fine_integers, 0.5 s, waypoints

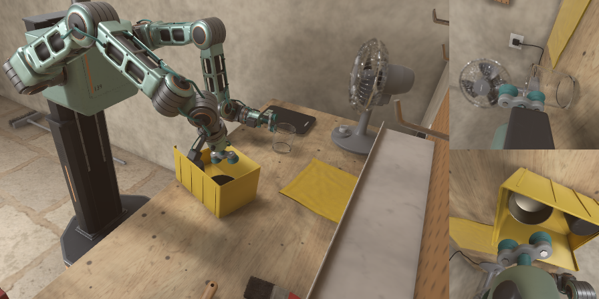R 683 -113 155, 13 37 -92, -94 -23 -23, 40. L 680 251 98, 100 0 4, 4 1 -100, 0. Camera 1047 -749 681, -41 72 -56, 85 52 4
68317,-11306,15510,-21946,16522,1673,4000,68024,25094,9778,-11751,11867,-12182,0

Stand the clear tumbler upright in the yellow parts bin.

67506,-12333,17201,-21296,12831,1727,4000,67984,24449,14014,-11518,11709,-12393,0
